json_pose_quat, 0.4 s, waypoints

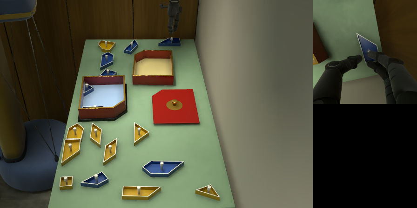R 925 63 909, -2 0 -100, 49 87 -1, 14, tips 0 -19 177, 15 17 179, -15 17 178. Base. Camera 350 -1903 1955, 19 76 -62, 97 -23 2
{"arm": {"position": [0.925, 0.063, 0.909], "rotation": [0.011, -0.256, -0.967, 0.002], "gripper": 0.014, "thumb": [0.000, -0.019, 0.177], "index": [0.015, 0.017, 0.179], "middle": [-0.015, 0.017, 0.178]}, "base": [0.000, 0.000, 0.000]}

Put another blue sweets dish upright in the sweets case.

{"arm": {"position": [0.952, 0.073, 0.907], "rotation": [0.002, -0.257, -0.966, 0.002], "index": [0.015, 0.018, 0.179]}}
